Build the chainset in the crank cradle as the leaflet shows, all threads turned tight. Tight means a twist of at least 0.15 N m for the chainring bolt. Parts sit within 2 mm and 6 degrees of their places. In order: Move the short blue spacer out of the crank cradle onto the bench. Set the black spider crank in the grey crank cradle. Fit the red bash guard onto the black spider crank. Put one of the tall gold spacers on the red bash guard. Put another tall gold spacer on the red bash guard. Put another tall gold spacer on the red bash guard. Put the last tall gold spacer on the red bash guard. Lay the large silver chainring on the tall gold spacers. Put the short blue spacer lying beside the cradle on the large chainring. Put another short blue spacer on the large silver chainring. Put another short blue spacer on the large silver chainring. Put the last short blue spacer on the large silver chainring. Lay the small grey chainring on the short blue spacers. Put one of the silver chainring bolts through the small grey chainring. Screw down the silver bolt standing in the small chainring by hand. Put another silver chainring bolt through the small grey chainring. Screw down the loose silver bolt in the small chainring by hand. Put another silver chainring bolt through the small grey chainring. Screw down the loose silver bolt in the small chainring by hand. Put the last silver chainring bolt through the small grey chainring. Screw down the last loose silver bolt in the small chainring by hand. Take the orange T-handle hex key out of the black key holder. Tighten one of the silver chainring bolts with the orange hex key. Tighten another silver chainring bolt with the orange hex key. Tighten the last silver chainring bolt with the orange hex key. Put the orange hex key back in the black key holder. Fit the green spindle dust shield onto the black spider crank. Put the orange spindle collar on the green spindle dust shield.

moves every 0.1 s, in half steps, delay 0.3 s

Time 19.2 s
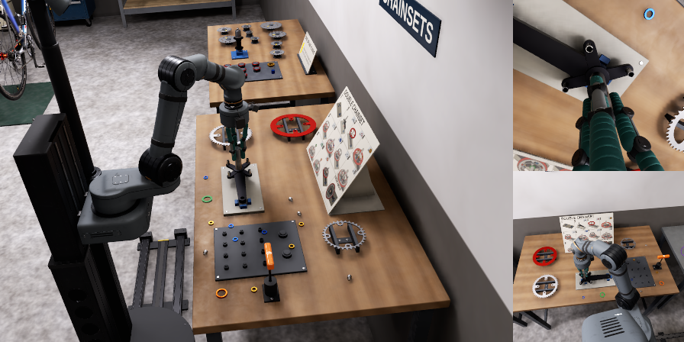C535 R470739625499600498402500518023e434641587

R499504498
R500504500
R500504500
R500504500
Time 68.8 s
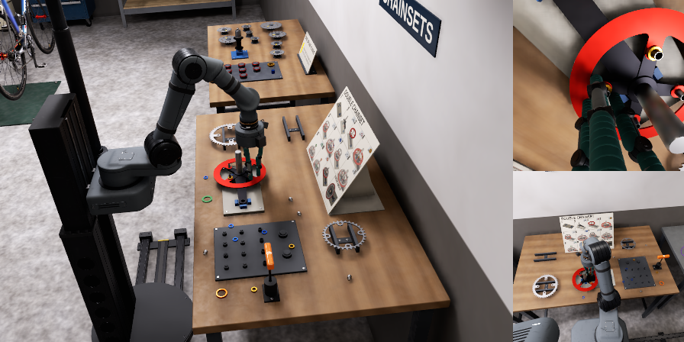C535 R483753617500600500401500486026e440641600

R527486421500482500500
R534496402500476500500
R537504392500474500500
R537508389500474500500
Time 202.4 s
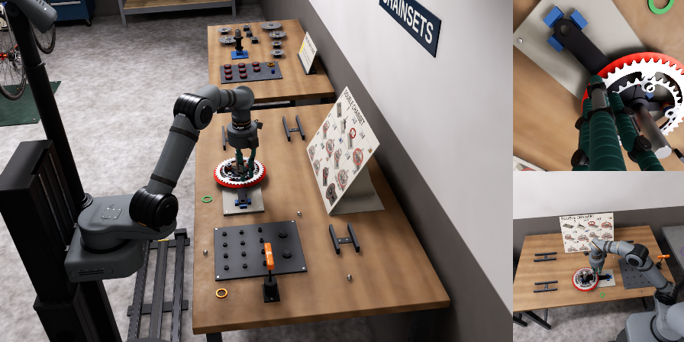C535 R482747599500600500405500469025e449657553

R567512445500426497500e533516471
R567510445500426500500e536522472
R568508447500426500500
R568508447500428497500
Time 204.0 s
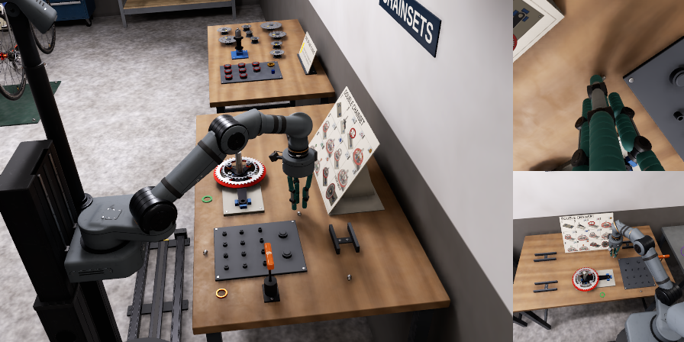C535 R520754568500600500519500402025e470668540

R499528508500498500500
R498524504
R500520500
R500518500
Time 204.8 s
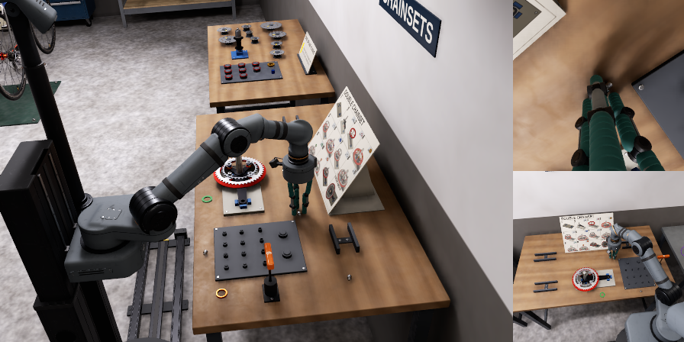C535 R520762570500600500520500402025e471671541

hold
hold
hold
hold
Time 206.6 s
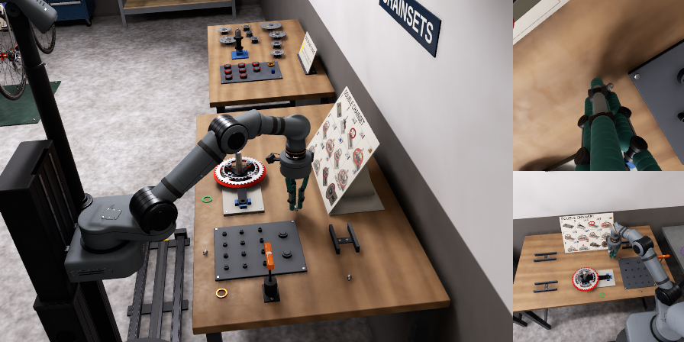C535 R512755572494600501536503407016e468666541

R403490528505440525500
R402496527510442523500
R400500528512446524500
R402500527515446524500e480500514
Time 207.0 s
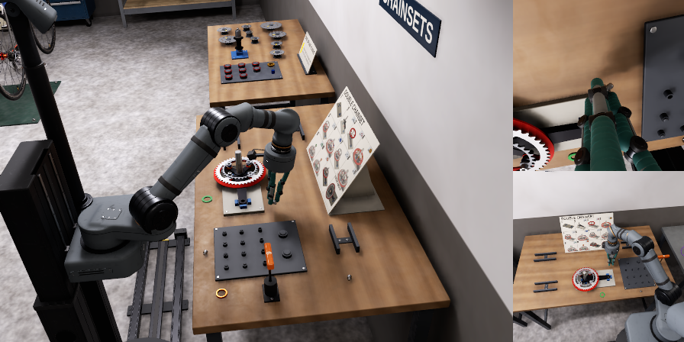C535 R494753577479598499567514427016e464663544

R400498528519446526500e483502514
R402496527522446526500e483500514
R404498527521446524500e483502523
R413504525520452523500e487510525
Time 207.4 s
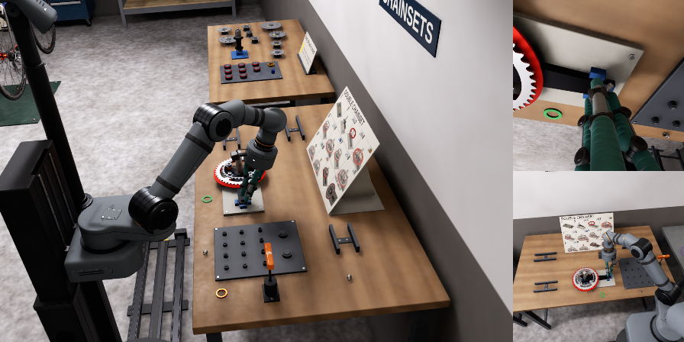C535 R472753583463593498587534463016e459661548

R426512521517460520500
R455520512513476512500
R480522507507490505500
R493516501
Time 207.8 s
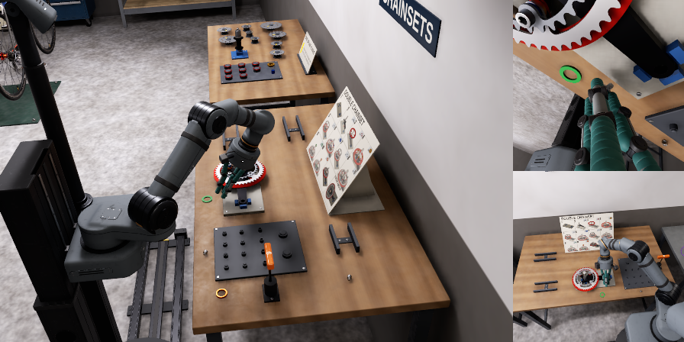C535 R453753589449586495586551502016e455663553

R500506500500500500500
hold
hold
R503508500
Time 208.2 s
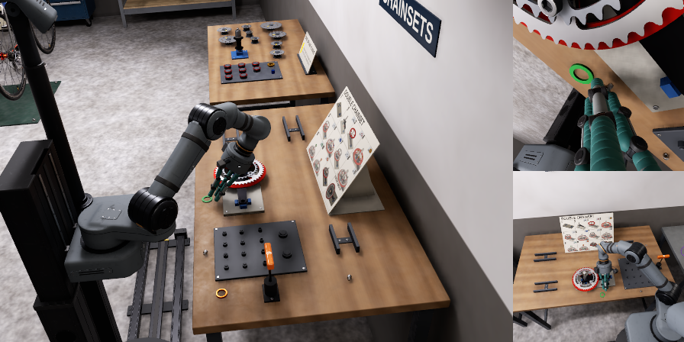C535 R450757589447585495585553507016e455664554

R505516503
R505516503
R507510502
R506502500
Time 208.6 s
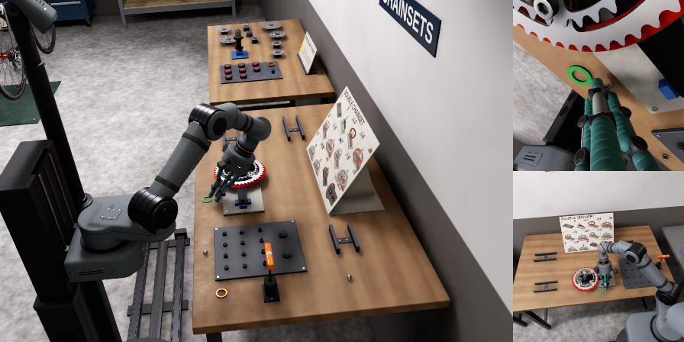C535 R451759590447585495585553507016e456666554

R506498500
R506496500
R506496500
R507494499
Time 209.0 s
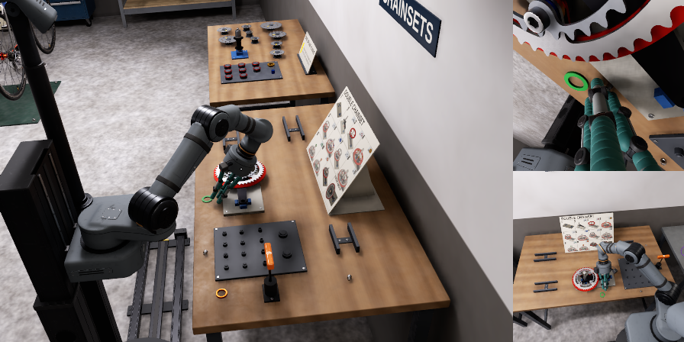C535 R452759590447585495585553507016e457666555

R508494501
R511494501
R511494501
R514496501502500499500
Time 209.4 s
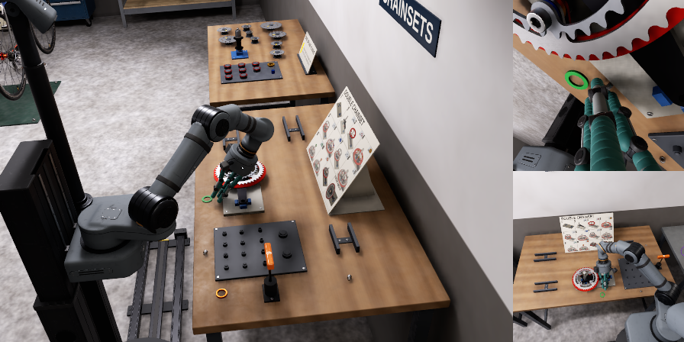C535 R452758590447585495584553507017e457666555

R514498501
R513498500
R508494501
R506490500499500496500
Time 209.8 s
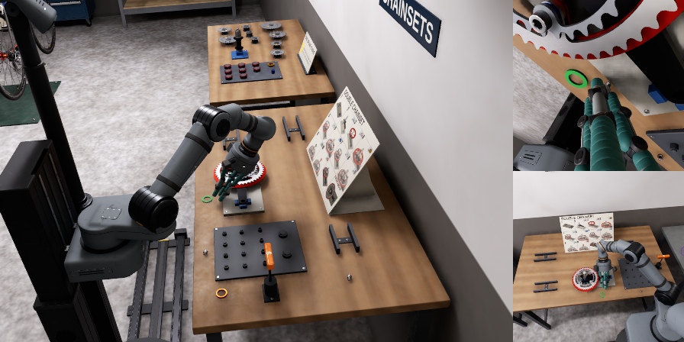C535 R454757590447584496584554507017e458667555

R500490500501500492500
R497494500501500483500
R499498498502500475500
R502500499502500469500
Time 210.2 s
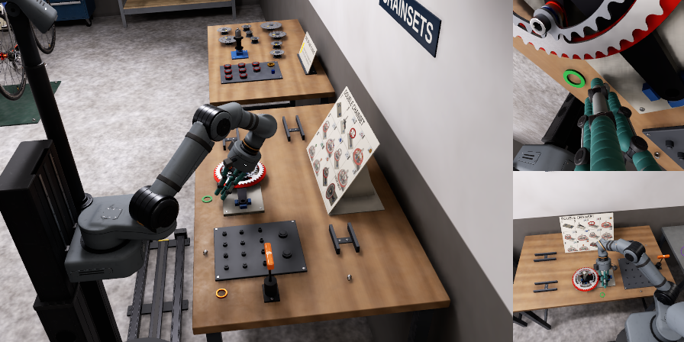C535 R455756590450586496586551507017e457665554

R502500499503500466500
R502500499503500463500
R500500500503500463500
R500500500502500469500
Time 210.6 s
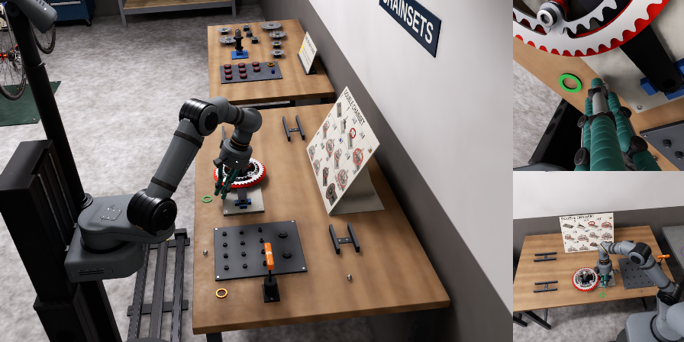C535 R456756590470595498595530508017e447657549

R500500500502500475500
R500500500501500480500
R500500500501500489500
R500498500500500494500
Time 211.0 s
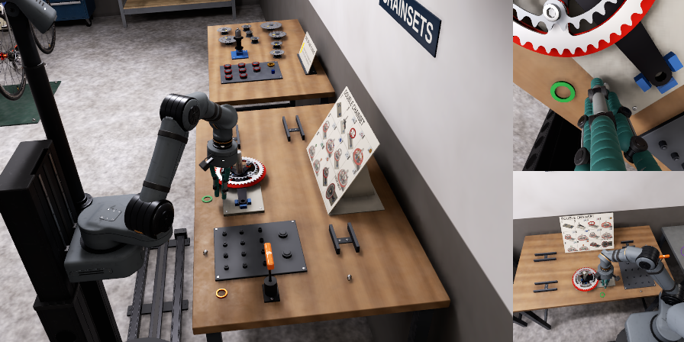C535 R455756590494600500599506509017e437651545

hold
R500500500
hold
R500502500500500503500
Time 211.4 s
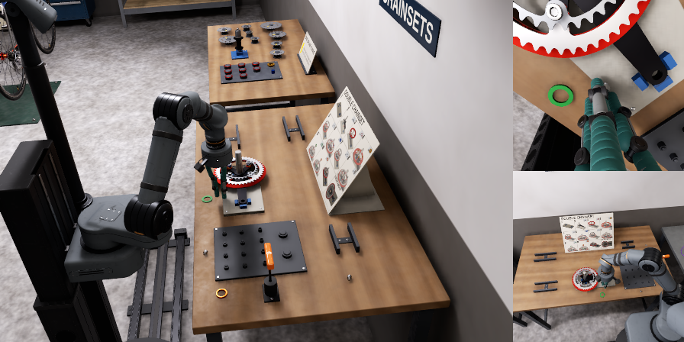C535 R455755590500600500600500509017e434650544

R503502500499500508500
R504502502499500517500
R504502502499500520500
R504502502499500520500
R503502500499500520500
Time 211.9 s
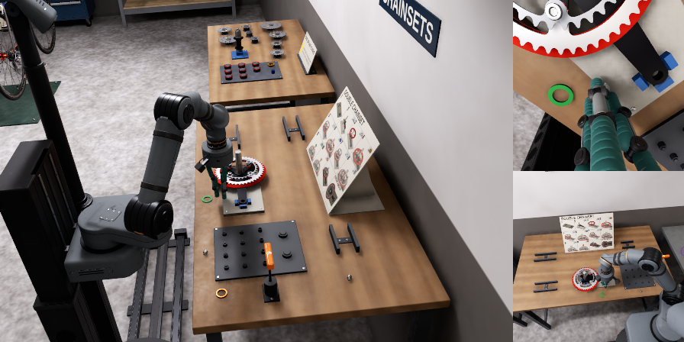C535 R456756590496600500600504509017e437651545

R504502502499500520500
R503504500
R502506499500500503500
R499504498
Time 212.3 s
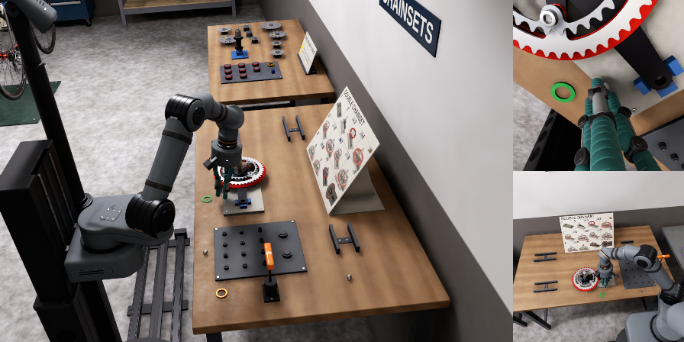C535 R457756590478598498597522508017e444655549

hold
R500504500
R500504500500500500510
R500500500500500500506
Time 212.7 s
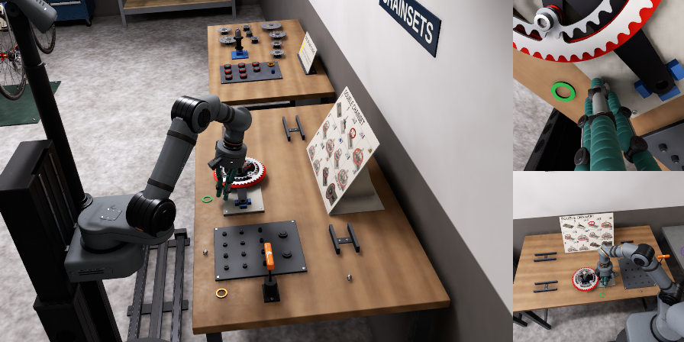C535 R457757590477597498597523508017e445656549

hold
hold
hold
hold
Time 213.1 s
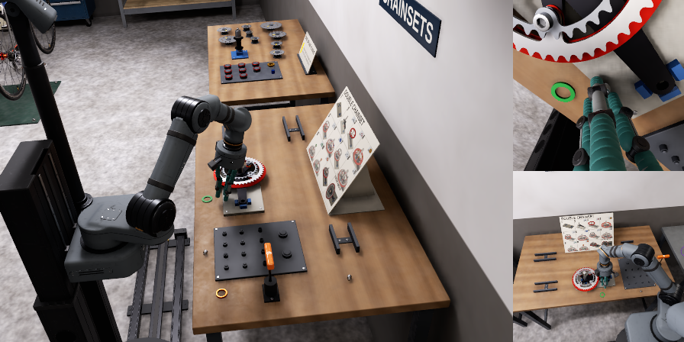C535 R457757590477597498597523508023e445656549

hold
R501500502500500497500
R503500500501500492500
R504502499501500483500
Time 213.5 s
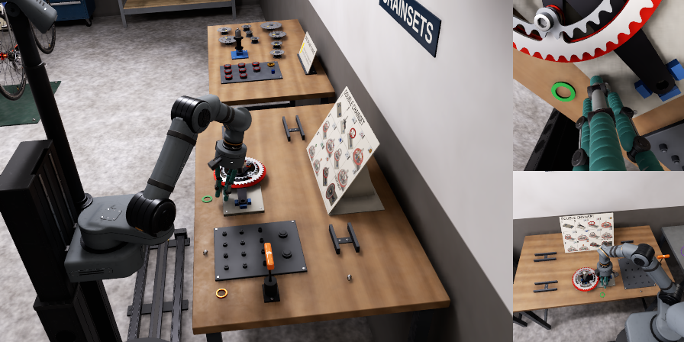C535 R457757590477597498597523508023e445655549

R504502499501500480500
R506502500500500479500
R506502500501500480500
R503502500503500485500
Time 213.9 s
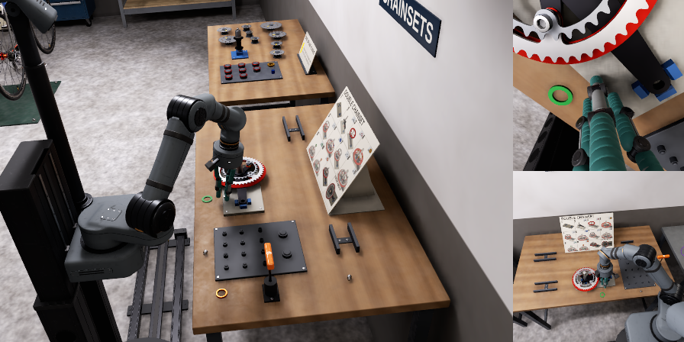C535 R458757590489599499599511508023e441653547

R503500500501500489500
hold
hold
hold
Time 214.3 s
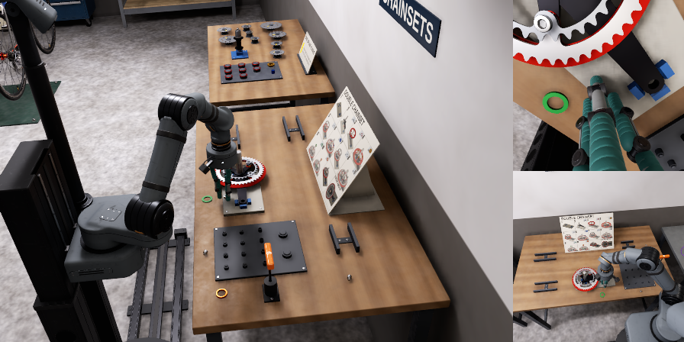C535 R459758590500600500600500508023e437651546

R500500500500500500487
hold
R500500500
hold
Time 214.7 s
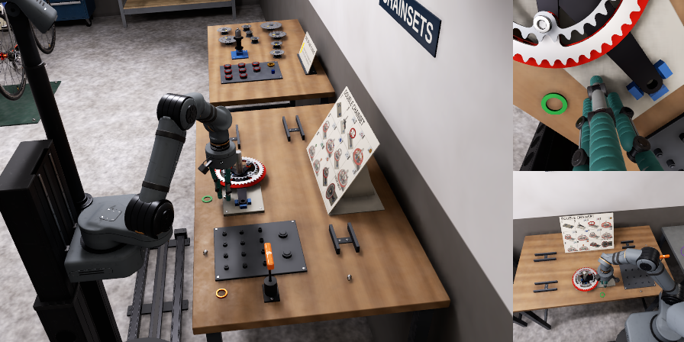C535 R459758591500600500600500508022e436651546

hold
hold
R500500500500500500497
R500500500500500500497
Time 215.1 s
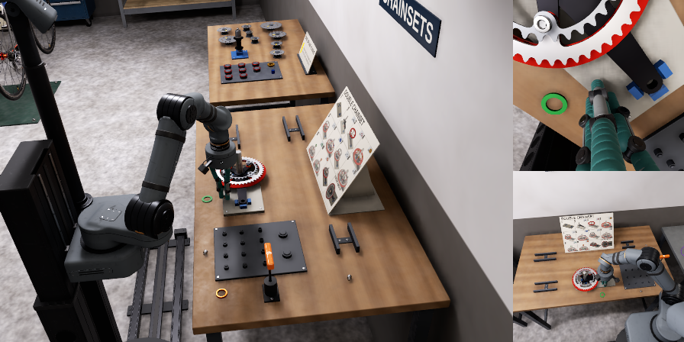C535 R459758591500600500600500509012e436651546

R500500500500500500497
R500500500500500500497
R500500500500500500505
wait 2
R500482500
R503462503500498500500
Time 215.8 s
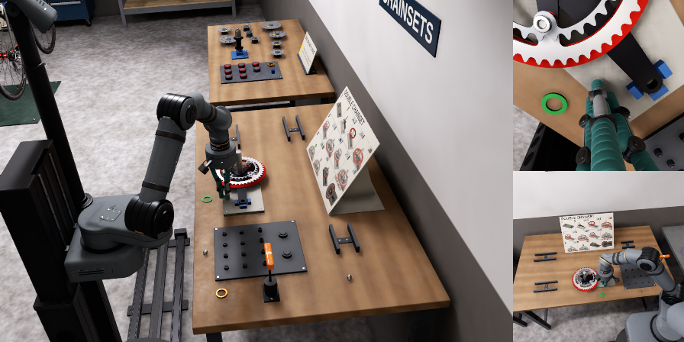C535 R459758591500600500600500509012e436651546

R514448517500488500500
R531450536500474500500
R553466565500456500500
R571486586499444498500
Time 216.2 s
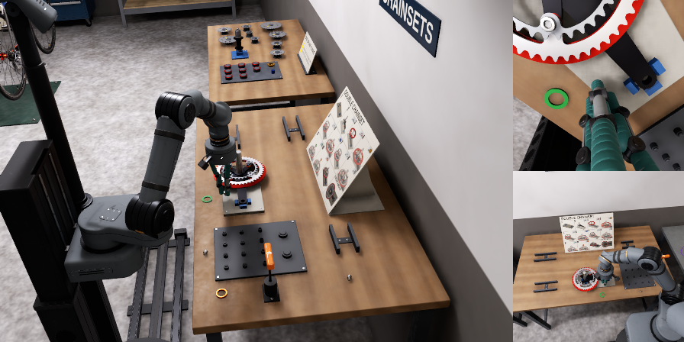C535 R461749593500600501599500515012e436649545

R574494589499442498500
R565496579500446497500
R547498555503460497500
R529502533502476499500
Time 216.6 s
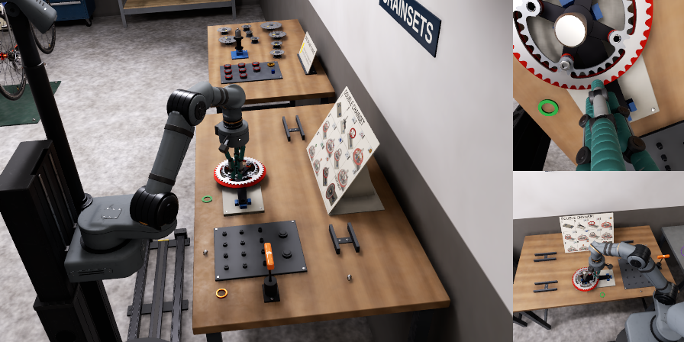C535 R473745608499600499588501548012e444656560

R516502515502488499500
hold
R500500500
hold
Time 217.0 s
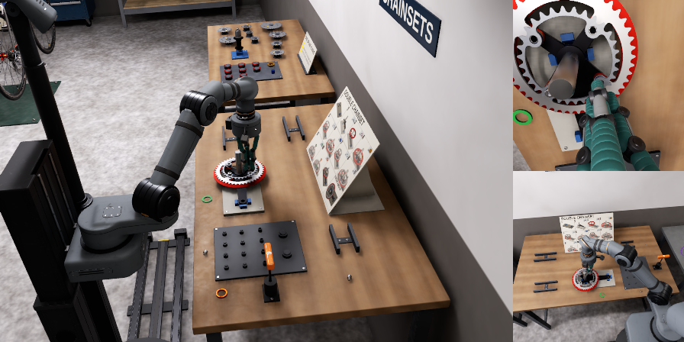C535 R481745617500600500576500565012e449661568

R500502500
R500506500
R500508500
R502510499
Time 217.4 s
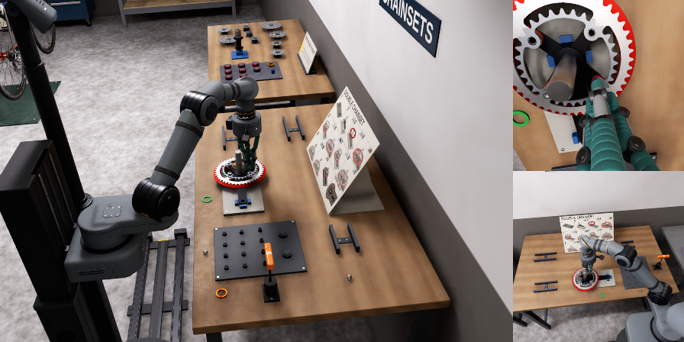C535 R481745617500600500576500565012e448661568

R500512497
R499510498
R500508500
R500506500
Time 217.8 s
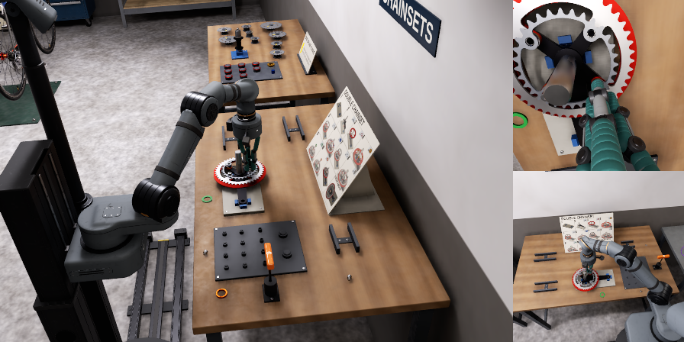C535 R481748616500600500576500566012e449662568

R500504500
R500502500
R500502500
hold
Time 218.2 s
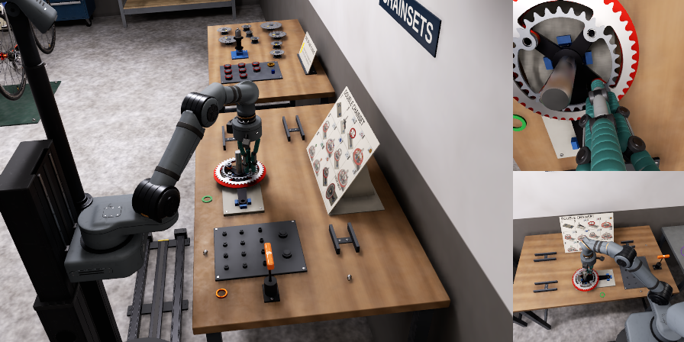C535 R481749616500600500576500565012e449662568

R500502500
R500504500
R500504500
hold
R500502500
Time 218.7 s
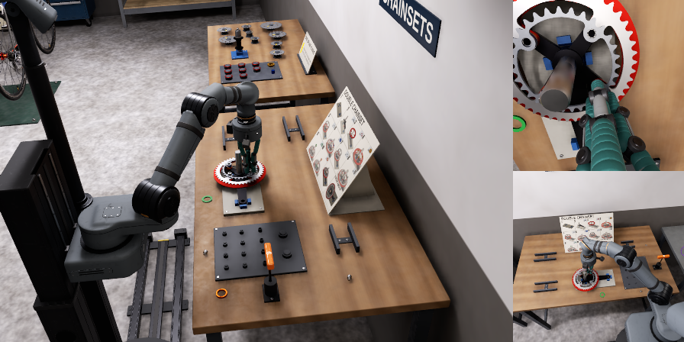C535 R481749616500600500576500565012e449662568

hold
hold
R500504500500526500500
R500504500500556500500
R500504500498582501500
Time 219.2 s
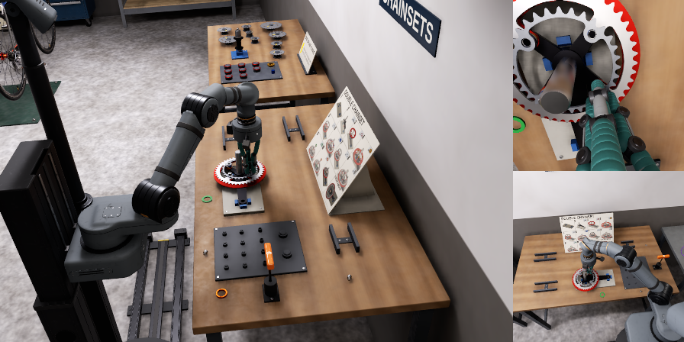C535 R481750616500600500577500564012e449662568

R500504500498602501500
R500504500498612501500e502508499
R500504500500614500500
R500504500500614500500
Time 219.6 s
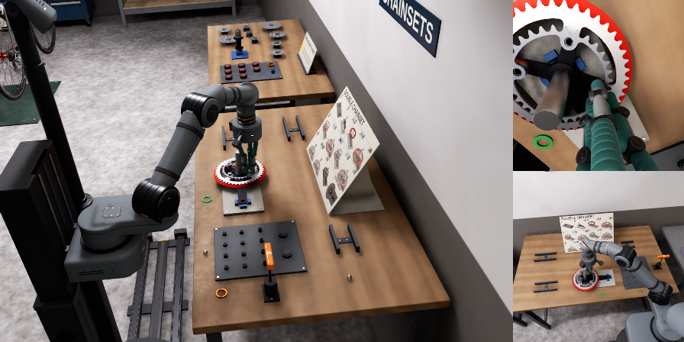C535 R481750616500600500599500513012e449662568

R500504500501614502500
R500504500501612502500
R500504500498612501500e503510500
R500504500498614501500
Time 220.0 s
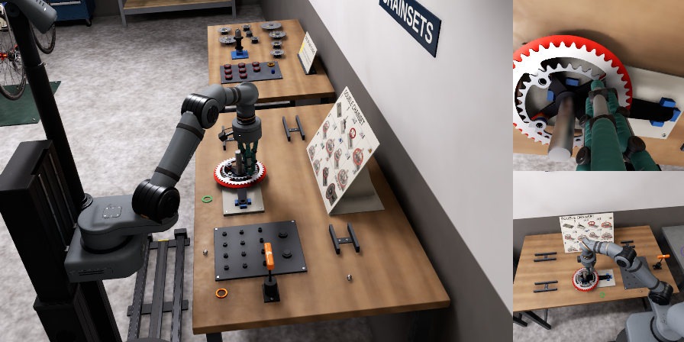C535 R481750616500600500568500426012e449663568

R500504500501614502500
R500504500501614502500
R500504500500612500500
R500504500498614501500
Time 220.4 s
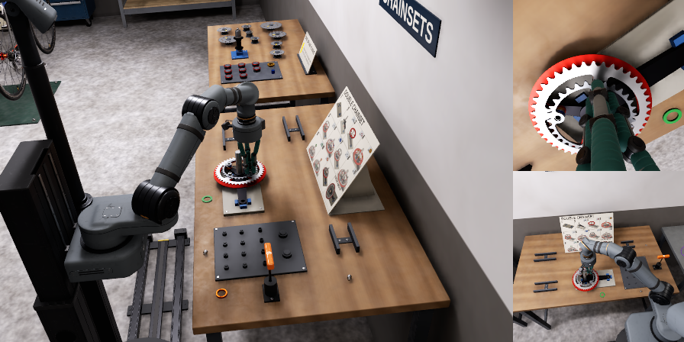C535 R481750616500600500500500400012e449664568

R500504500498614501500e502510499
R500504500498612501500
R500504500500612500500
R500504500500614500500
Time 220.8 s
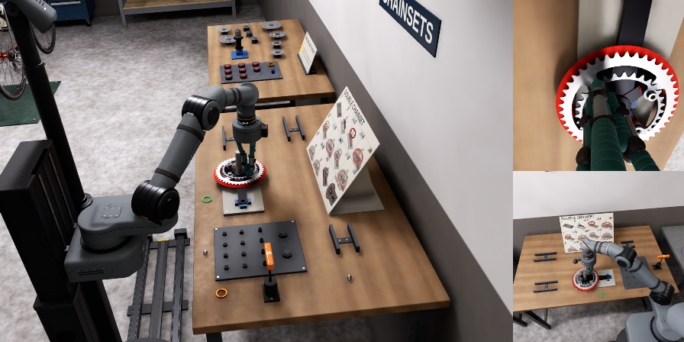C535 R481750616500600500424500435012e449665567

R500504500498614501500
R500504500498614501500
R500504500500606500510e502512499
R500504500500566500507
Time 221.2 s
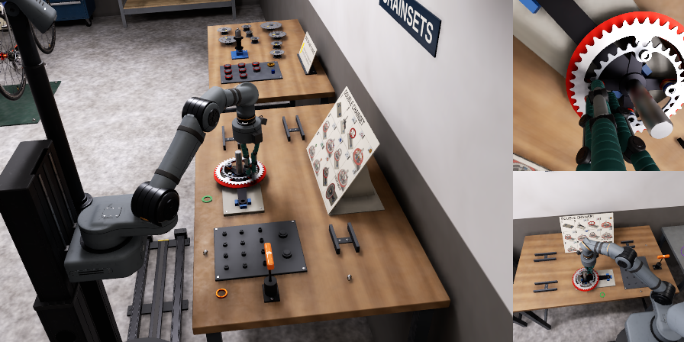C535 R481750616500600500401500514012e449665567

hold
hold
R498500501500496500500
R500500500500476500500
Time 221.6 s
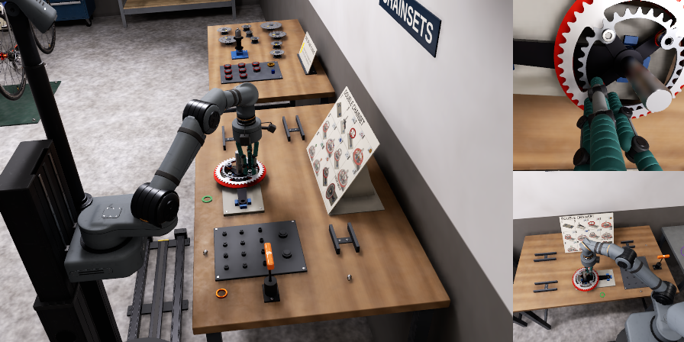C535 R481751616500600500420500560019e450667567

R500500500500448500500
R500500500500420500500
R500500500500402500500
R500500500500394500500
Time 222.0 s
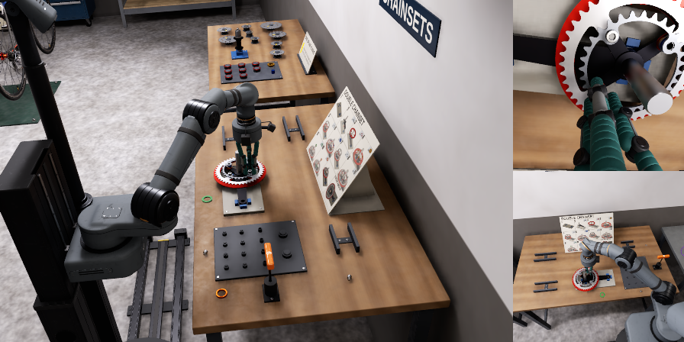C535 R481751616500600500410500543019e450667567

R500500500502392499500
R501498502502392499500
R500498500500392500500
R500500500500392500500
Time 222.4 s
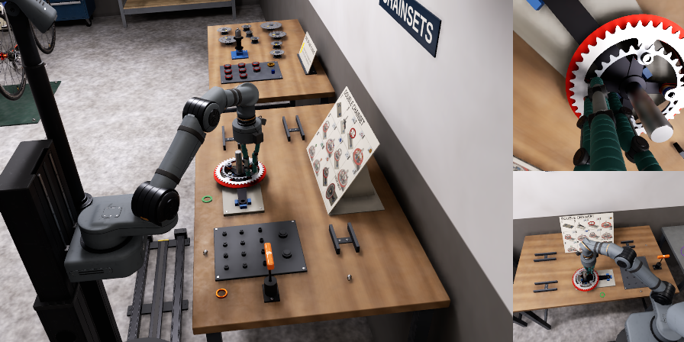C535 R481751616500600500405500467019e449665567

R500502500500392500500
R500500500500390500500
R500500500500392500500e500504500
R500500500502392499500
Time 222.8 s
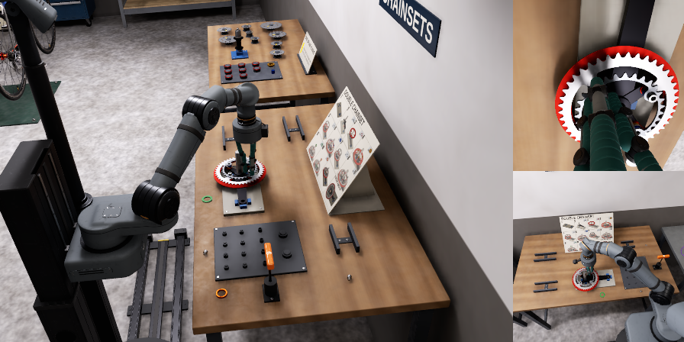C535 R481751616500600500470500405019e449664568

R500500500502392499500
R500500500500392500500
R500500500500392500500
R500500500500392500500
